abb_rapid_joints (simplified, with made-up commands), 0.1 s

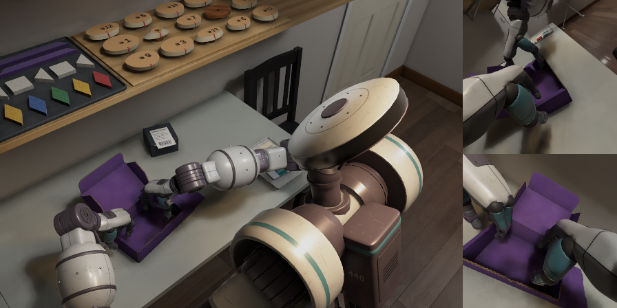R joints 68 27 -69 116 21 -86 71, 622 77 871, 0 10 -99, 99 10 1, 69, tips 21 16 153, 30 101 155, 6 109 156. L joints 43 42 -20 104 81 -84 -55, 616 232 867, 3 -6 -100, -11 99 -6, 23, tips 21 -28 153, 22 -88 155, 9 -55 93. Torso joints 492. Base. Camera -151 662 2087, 45 -56 -69, -74 -67 7
T_ROB_R: MoveAbsJ [68.1,26.7,-69.3,115.8,20.7,-85.6,70.6], v10, fine, tool0;
T_ROB_R: g_MoveTo 69.0;
T_ROB_R: Set_thumb [21.3,15.9,153.1];
T_ROB_R: Set_index [29.9,101.2,154.7];
T_ROB_R: Set_middle [5.9,109.4,156.0];
T_ROB_L: MoveAbsJ [43.1,42.1,-20.0,104.4,81.5,-83.6,-55.3], v10, fine, tool0;
T_ROB_L: g_MoveTo 22.5;
T_ROB_L: Set_thumb [21.0,-28.3,152.9];
T_ROB_L: Set_index [22.1,-87.9,154.7];
T_ROB_L: Set_middle [8.9,-54.5,92.6];
Set_torso [491.5];
Set_base [0.0,0.0,0.0];

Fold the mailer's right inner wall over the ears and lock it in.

T_ROB_R: MoveAbsJ [70.3,33.4,-67.0,119.1,30.5,-77.2,60.2], v300, fine, tool0;
T_ROB_R: g_MoveTo 74.8;
T_ROB_R: Set_thumb [21.4,10.5,153.1];
T_ROB_R: Set_index [29.9,105.6,154.7];
T_ROB_R: Set_middle [5.9,105.4,154.7];
T_ROB_L: MoveAbsJ [45.1,42.7,-21.2,107.2,78.6,-85.3,-49.0], v150, fine, tool0;
T_ROB_L: g_MoveTo 28.3;
T_ROB_L: Set_thumb [21.0,-24.4,153.0];
T_ROB_L: Set_index [21.4,-90.6,154.7];
T_ROB_L: Set_middle [8.9,-54.5,92.2];
Set_base [-0.2,-0.1,0.0];
